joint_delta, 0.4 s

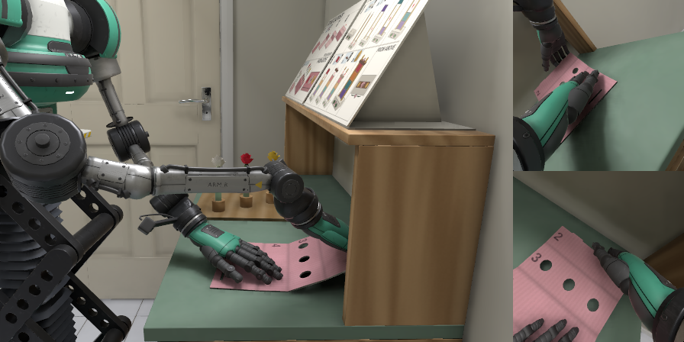R joints 41 20 -41 63 42 -46 14, 609 -109 788, -5 23 -97, 98 21 0, 0, tips 64 96 80, 23 82 105, 4 84 111, -13 78 106, -31 69 91. L joints 18 10 -61 83 -21 -44 55, 424 -92 721, 22 -10 -97, -90 38 -24, 33, tips 55 -104 75, 27 -146 94, 3 -158 96, -18 -147 94, -39 -122 85. Torso joints 314. Base. Camera 504 -777 1136, -4 97 -24, 100 4 1

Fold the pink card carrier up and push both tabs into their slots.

R415603522775447388639500t500500500i500497499m500500500r500500500l500500500 L508497498490528491484496t500500501i500502503m502506507r500503504l500500501 B500500500
